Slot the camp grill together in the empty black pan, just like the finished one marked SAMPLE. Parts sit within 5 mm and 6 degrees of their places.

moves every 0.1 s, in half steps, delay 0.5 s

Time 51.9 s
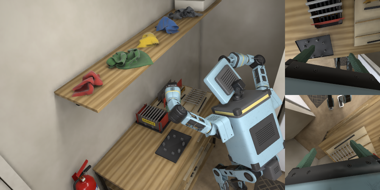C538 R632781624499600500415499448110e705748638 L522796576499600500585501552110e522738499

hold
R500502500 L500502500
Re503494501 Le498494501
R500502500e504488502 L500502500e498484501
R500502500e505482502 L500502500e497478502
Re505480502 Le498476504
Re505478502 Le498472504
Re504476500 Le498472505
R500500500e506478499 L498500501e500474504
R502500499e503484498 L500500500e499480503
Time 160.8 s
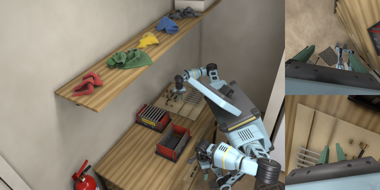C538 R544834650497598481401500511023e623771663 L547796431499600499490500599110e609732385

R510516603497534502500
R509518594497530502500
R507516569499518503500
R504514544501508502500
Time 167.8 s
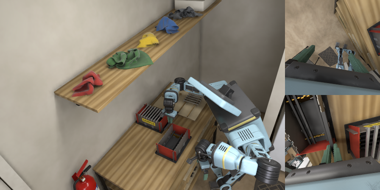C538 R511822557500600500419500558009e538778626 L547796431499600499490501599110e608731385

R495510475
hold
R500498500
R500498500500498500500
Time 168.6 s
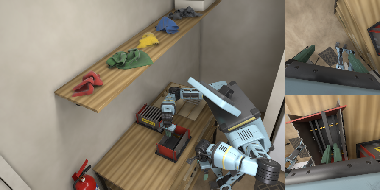C538 R505826530500600500419500558009e528780604 L547796431499600499490501599110e609732385

R506518503501502497500
R504524502
R500528500
R500536500
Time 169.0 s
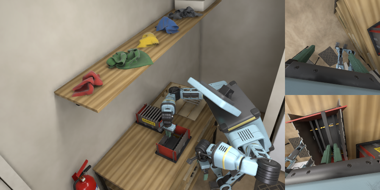C538 R505825530500600500418500557009e528780604 L547796431499600499490500599110e609732385

R502544499
R502550499
R502550499
R500546500
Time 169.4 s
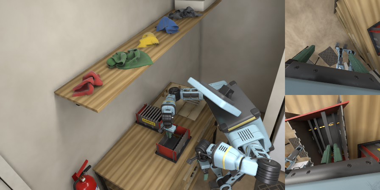C538 R506831531501600500419501558009e529782604 L547796431499600499490500599110e609732385

R500538500
R502528499
R502520499
R500510500
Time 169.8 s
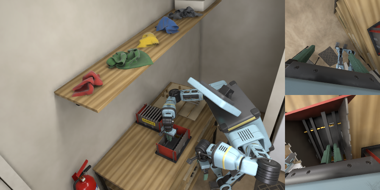C538 R506840530501600500419501558009e529786604 L547796431499600499490500599110e609732385

hold
hold
R502500499500500500510
R502500499500500500506
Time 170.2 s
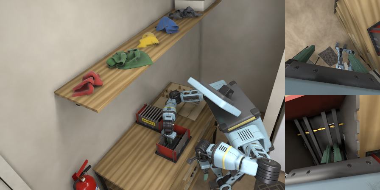C538 R506848530501600500419501558009e530791604 L547796431499600499490500599110e609732385

hold
hold
R498496501
R498476501
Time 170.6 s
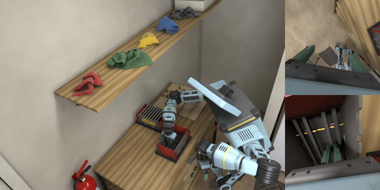C538 R506849530501600500418501558009e530792604 L547796431499600499490500599110e609732385

R499450503500500500508
R501424513
R503410526
R505414541
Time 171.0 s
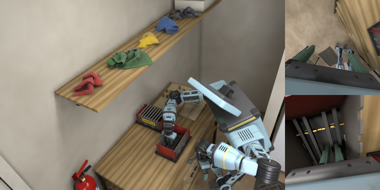C538 R506849530501600500418501558015e530792604 L547796431499600499490500599110e609732385

R506430556
R508458578498500501500e530474573
R511482597
R514496607498500501500
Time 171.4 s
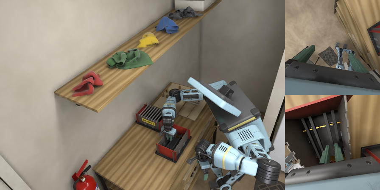C538 R506836532501600500418501558015e529787606 L547796431499600499490500599110e609732385

R514500609
R513500608
R512500606500500500500
R512500606498500501500
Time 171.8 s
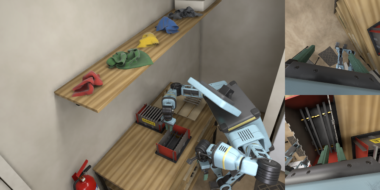C538 R508823547500600499418500558023e533779617 L547796431499600500490500599110e609732385

R513500608
R514502607498500501500
R513500608
R513500608
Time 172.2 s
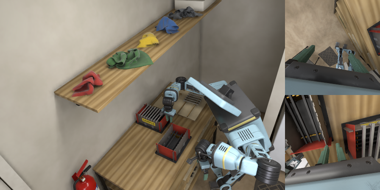C538 R511823571499600498418500558023e547779637 L547796431499600500490500599110e609732385

R512502606498500501500
R512508606
R513514605
R512522603498500501500
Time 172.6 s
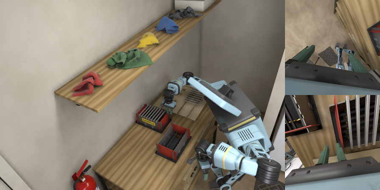C538 R514823595498600496418500558023e565778652 L547796431499600500490500599110e609732385

R511526602
R512526603
R511526604499500503500
R511528604
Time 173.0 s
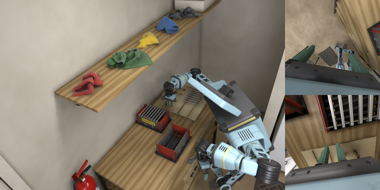C538 R517824619497600495418501558023e583776660 L547796431499600500490500599110e609732385

R512528603e525500504
R512526603498500501500e518502504
R511526602e509504504
R511526602
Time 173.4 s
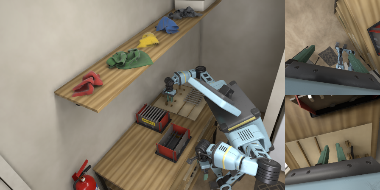C538 R520831644496600493418500558023e598774664 L547796431499600500490500599110e609732385

R510528595500500500500
R508524576
R505518550
R502510524501500502500
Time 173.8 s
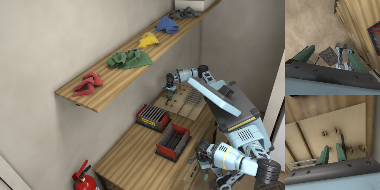C538 R522836665495600492418500558023e601774664 L547795431499600500490500599110e609732385

R501502506
hold
hold
R500510500505500497500
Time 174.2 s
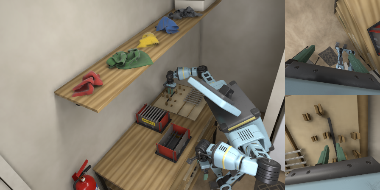C538 R524842685495600492418501558023e599775664 L547796431499600499490500599110e609732385

R501522502510500494500
R501538502509500492500
R501548502508500493500
R501546502
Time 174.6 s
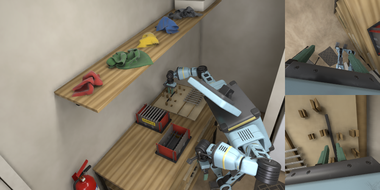C538 R525842685494600492418500558023e600775664 L547796431499600499490500599110e609732385

R500532500
R500516500
hold
hold
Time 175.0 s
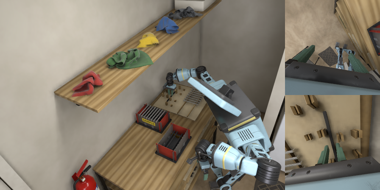C538 R525850686499600499418500558023e597776663 L547796431499600499490500599110e609732385

R500500500500500500477
hold
hold
hold
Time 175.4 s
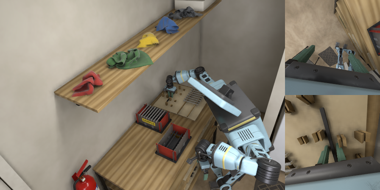C538 R525854686499600499418500558023e595777663 L547796431499600499490500599110e609732385

hold
hold
R500476500
R500452500
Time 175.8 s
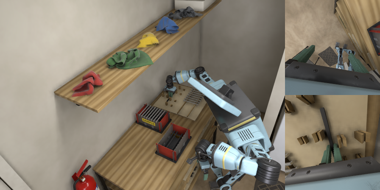C538 R525854686499600499418500558010e595777663 L547796431499600499490500599110e609732385

R500434500
R500428496
R497434479
R496444456
R494456428
R492462404
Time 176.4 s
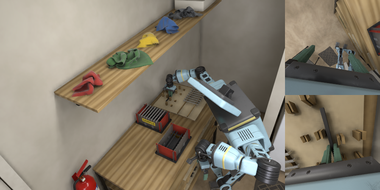C538 R525848686499600499418500558009e598775664 L547796431499600499490500599110e609732385

R492466392
R492466392
R490468393
R490468393
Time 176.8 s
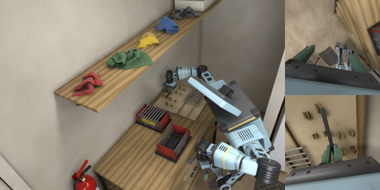C538 R524835681499600499418500558009e600774664 L547796431499600499490501599110e609732385

R491476390
R492486388
R492496388
R490498389e440508488
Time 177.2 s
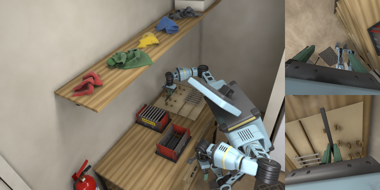C538 R522827659499600500418500558009e600773664 L547796431499600499490501599110e608732385

R490500389e432502481
R490498389e429504476
R493500389
R493498389
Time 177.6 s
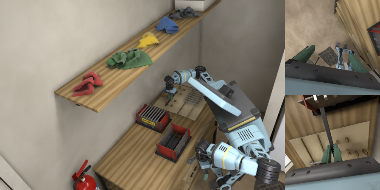C538 R520822631499600499418500558009e590775662 L547796431499600499490501599110e608732385

R490498389
R490500389
R491500390
R492500388
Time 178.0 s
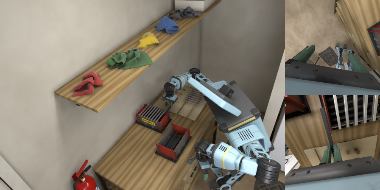C538 R518822610500600499418500558009e578776659 L547796431499600499490501599110e608732385

R491498390e424500423
R491498390e430496420
R490500389e435498413
R490502389
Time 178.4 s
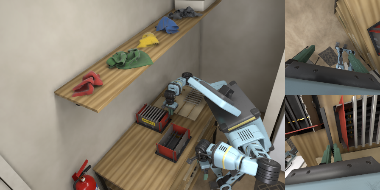C538 R516822585500600499418500558009e560778649 L547796431499600499490501599110e609732385

R491502390
R493510398
R494514421
R496514445
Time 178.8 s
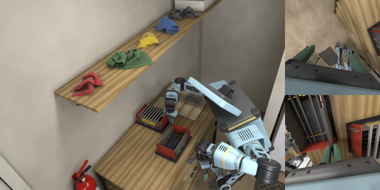C538 R514822557500600499418501558009e539779627 L547796431499600499490501599110e608732385

R499508473
hold
hold
hold
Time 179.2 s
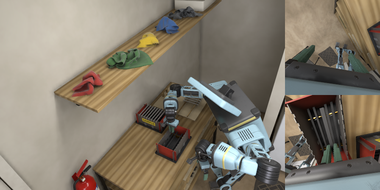C538 R512823536500600499418501558009e531780611 L547796431499600499490501599110e608731385

hold
R502510499
R502522499
R502526499
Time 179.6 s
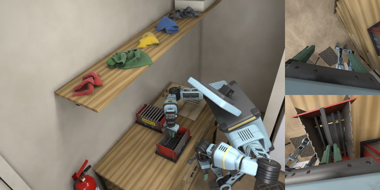C538 R512825529500600499418501558009e529781604 L547796431499600499490501599110e608732385

R500526500
R500534500
R500544500
R500550500
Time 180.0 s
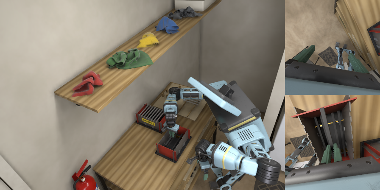C538 R512827528500600499418501558009e529782604 L547796431499600499490500599110e609732385

R500552500
R502544499
R502538499
R500528500
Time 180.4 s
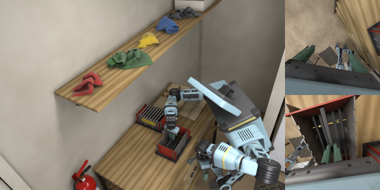C538 R512833528500600499418501558009e529785604 L547796431499600499490500599110e609732385

R500520500
R500510500
hold
hold
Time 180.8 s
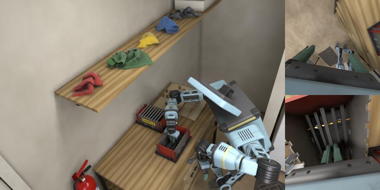C538 R512844528500600499418501558009e530791604 L547796431499600499490500599110e609732385

R500500500502500499510
R500500500502500499506
R500502500500500500500
Re498494501
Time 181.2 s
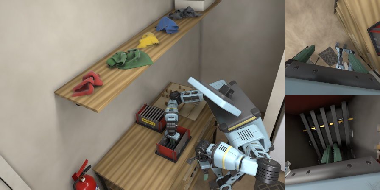C538 R512849528500600499418501558009e530793604 L547796431499600499490500599110e609732385

R500486500
R500462500
R503442510500502500506
R509432527500506500500
